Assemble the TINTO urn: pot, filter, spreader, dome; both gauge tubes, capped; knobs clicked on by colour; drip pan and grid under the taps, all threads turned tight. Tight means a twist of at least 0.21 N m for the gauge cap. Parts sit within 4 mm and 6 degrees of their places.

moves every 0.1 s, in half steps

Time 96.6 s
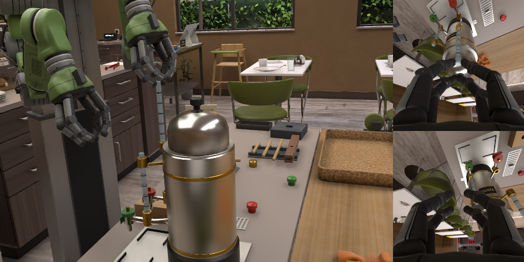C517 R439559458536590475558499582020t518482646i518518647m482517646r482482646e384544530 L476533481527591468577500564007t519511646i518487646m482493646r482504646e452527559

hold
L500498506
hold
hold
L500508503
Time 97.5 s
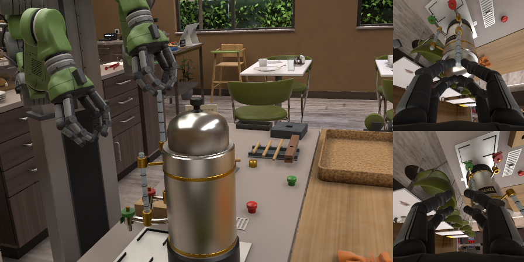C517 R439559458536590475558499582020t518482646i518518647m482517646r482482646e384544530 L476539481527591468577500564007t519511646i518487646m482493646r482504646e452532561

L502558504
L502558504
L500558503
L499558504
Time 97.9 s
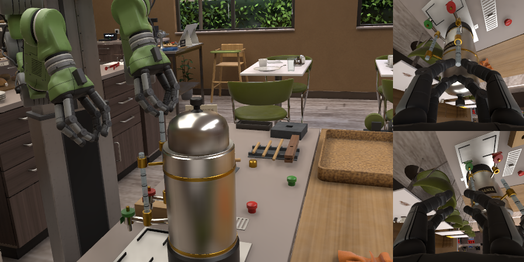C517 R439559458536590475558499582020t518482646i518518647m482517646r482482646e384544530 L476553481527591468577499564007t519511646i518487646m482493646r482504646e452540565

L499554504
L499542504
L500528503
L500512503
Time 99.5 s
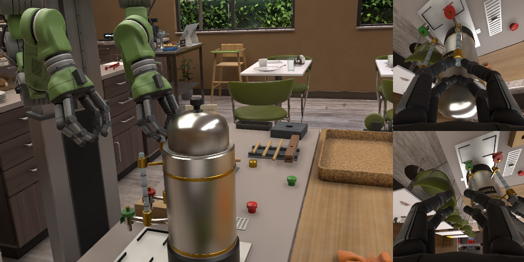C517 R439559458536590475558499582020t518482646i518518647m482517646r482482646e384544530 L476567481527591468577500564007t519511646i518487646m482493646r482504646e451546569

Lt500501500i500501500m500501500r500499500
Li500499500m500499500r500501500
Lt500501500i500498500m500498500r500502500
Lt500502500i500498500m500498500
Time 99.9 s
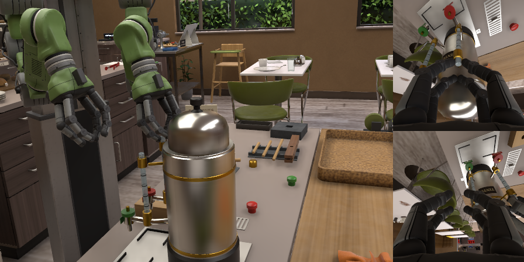C517 R439559458536590475558499582020t518482646i518518647m482517646r482482646e384544530 L476567481527591468577500564011t519513647i518486646m482491647r482506647e451546569

Lt500503500i500497500m500497500r500503500
Lt500505500i500495500m500492500r500510500
Li500496500r500511500
Li500499500
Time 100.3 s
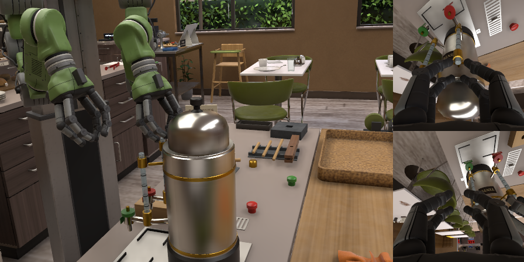C517 R439559458536590475558499582020t518482646i518518647m482517646r482482646e384544530 L476567481527591468577500564019t519517647i518482646m482486647r482512647e451546569

hold
L500492503
L500480503
L503468514501494501500
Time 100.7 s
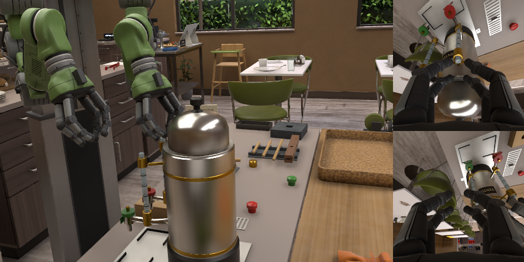C517 R439559458536590475558499582020t518482646i518518647m482517646r482482646e384544530 L476565481527591468577500564020t519518647i518482646m482482647r482518647e451546569

L510458536503484503500
L515460557504476504500
L521466568505468507500
L528484567505464507500
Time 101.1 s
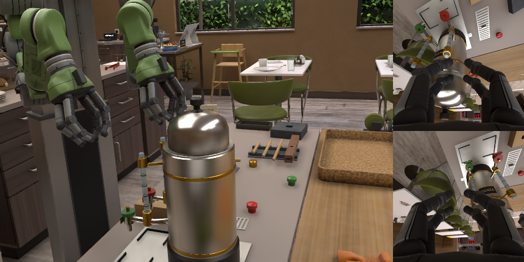C517 R439559458536590475558499582020t518482646i518518647m482517646r482482646e384544530 L479558491529592474566500575020t519518647i518482646m482482647r482518647e452543571

L538500559506462508500
L547520546506464508500
L558538532503464508500
L563548523503464508500
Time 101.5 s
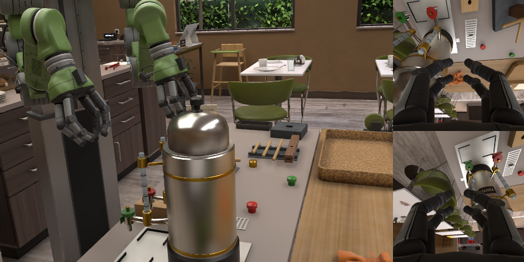C517 R439559458536590475558499582020t518482646i518518647m482517646r482482646e384544530 L489561501528595484544501590020t519518647i518482646m482482647r482518647e456544574

L564552519503464508500
L564552519503464508500
L566552520500464508500
L566552520500464508500
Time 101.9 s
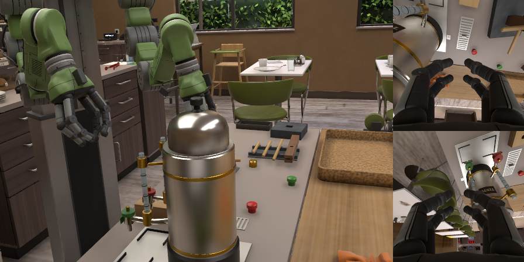C517 R439559458536590475558499582020t518482646i518518647m482517646r482482646e384544530 L501571504525596493522501598020t519518647i518482646m482482647r482518647e462547573

L564552519500464508500
L564552519502464507500
L562550519502466507500
L553542516500472506500
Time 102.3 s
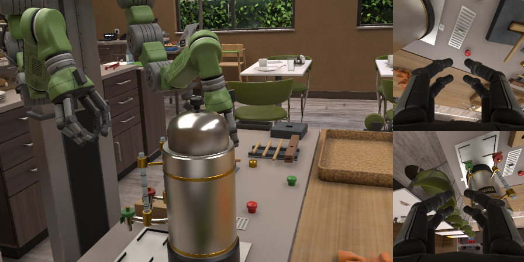C517 R439559458536590475558499582020t518482646i518518647m482517646r482482646e384544530 L516584508519598501493500600020t519518647i518482646m482482647r482518647e469547572

L537528513499480504500
L520514508499488501500
L506504505
Le500486500
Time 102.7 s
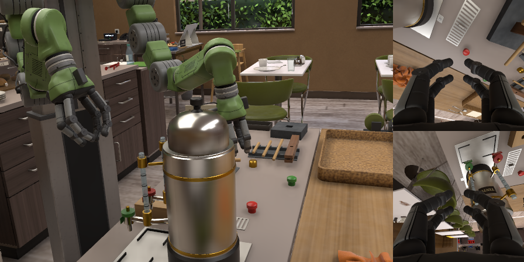C517 R439559458536590475558499582020t518482646i518518647m482517646r482482646e384544530 L522589510517599503482500598020t519518647i518482646m482482647r482518647e472547571

Le500484500
L499498501e500486497
Le501490499
hold
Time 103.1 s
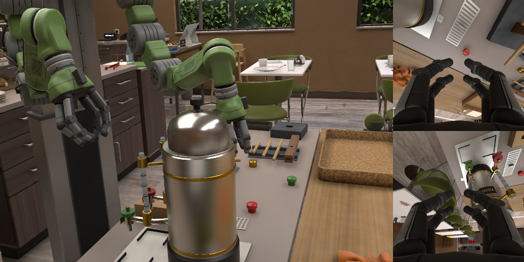C517 R439559458536590475558499582020t518482646i518518647m482517646r482482646e384544530 L522588509517598503483500598020t519518647i518482646m482482647r482518647e472546572

L500498503500500500500
hold
L499498501 B500502502
B500509506
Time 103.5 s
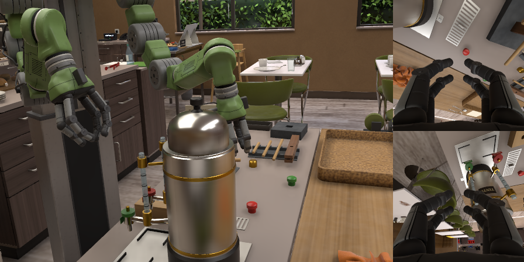C517 R439559458536590475558499582020t518482646i518518647m482517646r482482646e384544530 L522588510517598503482500598020t519518647i518482646m482482647r482518647e472545572

B499519513
B498529520
B497538527
B497547533
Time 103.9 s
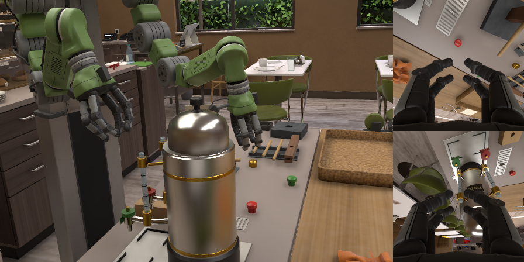C517 R450559465538590477554499584020t518482646i518518647m482517646r482482646e395544538 L530588521517598504478500598020t519518647i518482646m482482647r482518647e480545585

B497554538
B496559541
B495562544
B494564546
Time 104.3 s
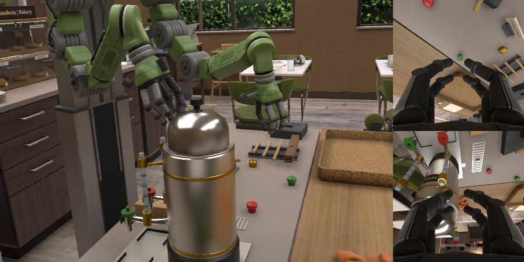C517 R484559495540590482543499590020t518482646i518518647m482517646r482482646e417544557 L556589560516598506466500594020t519518647i518482646m482482647r482518647e496545613

B494565547
B495565546
B496562544
B496557541
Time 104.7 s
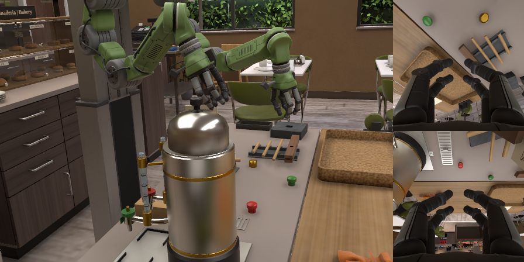C517 R513559529542590487531500595020t518482646i518518647m482517646r482482646e439544581 L576588603515598508454500589020t519518647i518482646m482482647r482518647e510545647

B496551537
B497544531
B498536525
B498527519
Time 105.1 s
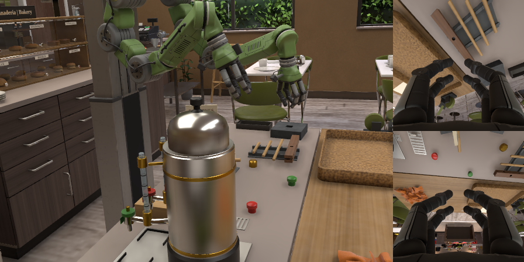C517 R530558553543590490522500598020t518482646i518518647m482517646r482482646e452544600 L586589633514599509446500584020t519518647i518482646m482482647r482518647e516545672

B499517512
B500507505
hold
hold
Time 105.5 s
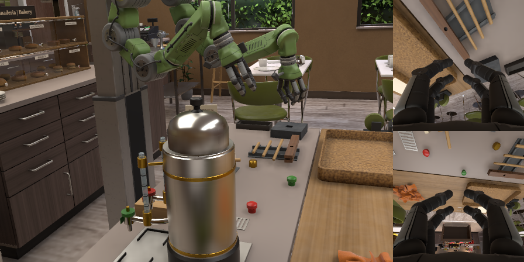C517 R535559561543590492519500598020t518482646i518518647m482518646r482482646e455544604 L589589642514599510444500583020t519518647i518482646m482482647r482518647e518545678

hold
hold
hold
hold
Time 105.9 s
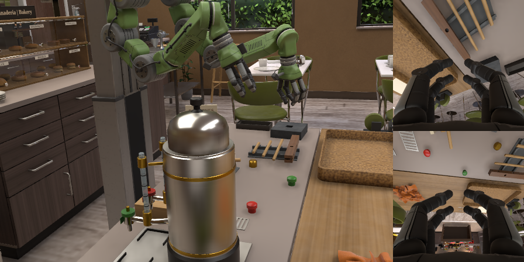C517 R535559560543590492519499598020t518482646i518518647m482518646r482482646e455544604 L589588641514598510444500583020t519518647i518482646m482482647r482518647e518545678

hold
hold
hold
R499510507499496501500t500496500i500503500m500504500r500497500 Lt500503500i500497500m500497500r500503500
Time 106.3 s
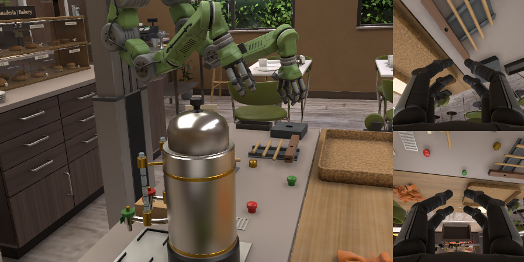C517 R535559561543590492519499598020t518482646i518518647m482518646r482482646e455544604 L589589642514598510444500583020t519518647i518482646m482482647r482518647e518545678

R502524518499492504500t500493500i500507500m500508500r500493500 Lt500507500i500493500m500493500r500507500
R506548535498484509500m500507500
R509568549496476513500
R511582559496470516500 Lm500498500
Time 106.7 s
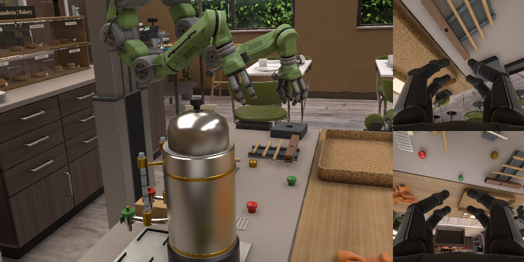C517 R536568567538592495508502600033t518476646i518524647m482525646r482476646e454546606 L589588642514598510444500583033t519525647i518476646m482476647r482524647e518545678

R514588562496468516500
R513592563496466516500
R513592563494466516500
R513592563494468516500
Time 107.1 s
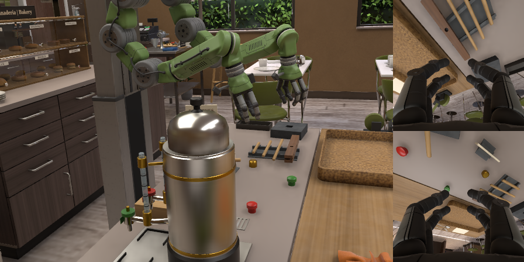C517 R539588580527596500484505599033t518475646i518525647m482525646r482475646e453550609 L589588642514598510444500583034t519525647i518475646m482475647r482525647e518545678

R513592563496468516500
R513592563496468516500
R514592562496468516500
R513592563496468516500
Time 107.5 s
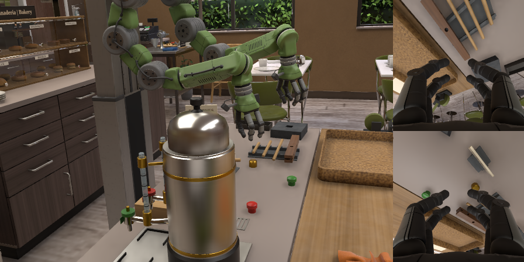C517 R542608593515599502461504592033t518475646i518525647m482525646r482475646e458552610 L589588642514598510444500583034t519525647i518475646m482475647r482525647e518545678

R513590563496468516500
R511584559495470514500
R511576553496472513500
R507556539498480509500
